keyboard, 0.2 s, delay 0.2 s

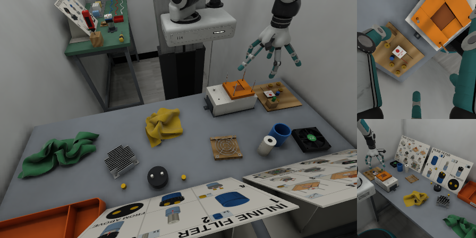R 331 393 608, 0 100 0, -4 0 100, 135, tips 0 -74 147, 111 -36 131, 45 62 147, -45 62 147, -113 -37 129. Base. Camera 578, -4 76 64, 100 6 0

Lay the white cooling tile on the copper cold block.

> d11 f3 e7 x26 thumb 0 5 0 middle -4 -5 0 ring 4 -5 0
